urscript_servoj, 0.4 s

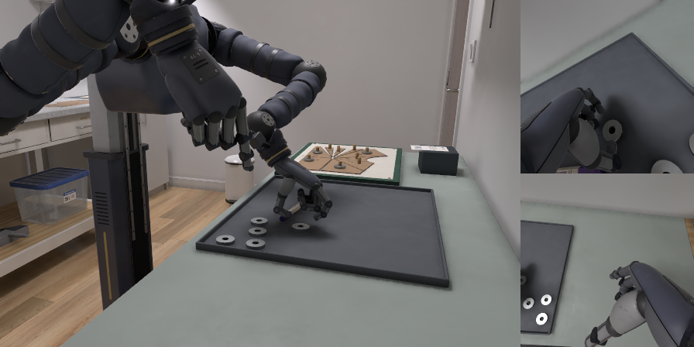R joints 10 68 19 100 84 -101 35, 426 -456 255, -26 48 -84, 88 -23 -41, 72, tips 15 -12 123, 15 106 124, 6 44 75, -10 40 66, -21 39 60. L joints 73 -1 -109 93 32 -80 121, 461 -129 27, 3 -17 -98, -99 -14 0, 31, tips 16 -15 107, 16 -79 108, 7 -44 74, -10 -41 66, -22 -39 60. Torso joints 713. Base. Camera 687 -977 363, -34 90 -26, 94 35 0
servoj([0.1793, 1.1830, 0.3261, 1.7508, 1.4623, -1.7625, 0.6048]) # right
rq_move(64) # right
set_thumb([0.015, -0.012, 0.123]) # right
set_index([0.015, 0.106, 0.124]) # right
set_middle([0.006, 0.044, 0.075]) # right
set_ring([-0.010, 0.040, 0.066]) # right
set_little([-0.021, 0.039, 0.060]) # right
servoj([1.2759, -0.0217, -1.9017, 1.6286, 0.5658, -1.3975, 2.1070]) # left
rq_move(173) # left
set_thumb([0.016, -0.015, 0.107]) # left
set_index([0.016, -0.079, 0.108]) # left
set_middle([0.007, -0.044, 0.074]) # left
set_ring([-0.010, -0.041, 0.066]) # left
set_little([-0.022, -0.039, 0.060]) # left
set_torso([0.713])
set_base([0.000, 0.000, 0.0000])

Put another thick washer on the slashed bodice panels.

set_middle([0.006, 0.043, 0.075]) # right
servoj([1.2667, -0.0239, -1.9063, 1.6183, 0.5579, -1.3914, 2.1068]) # left
rq_move(172) # left
set_middle([0.007, -0.044, 0.073]) # left
set_ring([-0.010, -0.041, 0.065]) # left
set_base([0.000, 0.000, 0.0002])
